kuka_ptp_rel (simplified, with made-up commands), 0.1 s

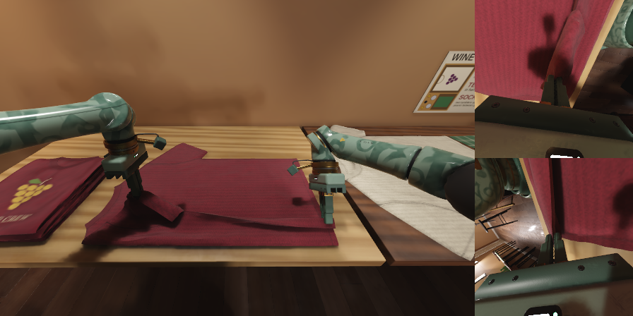R joints 101 29 -102 63 -122 144 -112, 510 -241 47, -64 -1 -77, 77 0 -64, 4. L joints 118 43 -107 85 141 -109 -16, 559 275 104, -14 0 -99, -99 0 14, 3. Torso joints 212. Base. Head 0 36. Camera 212 0 461, 81 0 -58, 0 -100 0

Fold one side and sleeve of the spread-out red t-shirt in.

R: PTP_REL {A1 0.06, A2 -1.23, A3 -1.12, A4 -2.40, A5 0.21, A6 0.47, A7 -1.81}
R: GRIP(0.0)
L: PTP_REL {A1 -1.90, A2 -2.41, A3 0.01, A4 -4.91, A5 0.91, A6 -0.80, A7 -2.07}
L: GRIP(0.2)
